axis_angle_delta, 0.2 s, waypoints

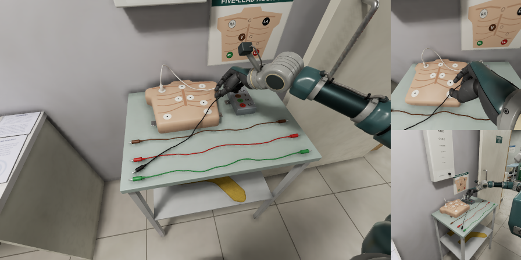R 597 -174 144, 14 63 -76, 97 -24 -2, 8, tips 15 30 124, 15 63 125, 6 43 74, -10 40 66, -22 39 59. Base. Head -10 50. Camera 129 -18 528, 63 -11 -77, -17 -99 0

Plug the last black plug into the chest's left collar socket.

position: -3.4 5.5 -0.7; rotation: -0.05 -0.04 1.00 9.5; gripper: 0.8; thumb: 0.0 0.0 0.0; index: -0.1 0.0 0.0; middle: 0.0 0.0 0.0; ring: 0.0 0.0 0.0; little: 0.1 0.0 0.0
base: 0.0 0.0 0.0
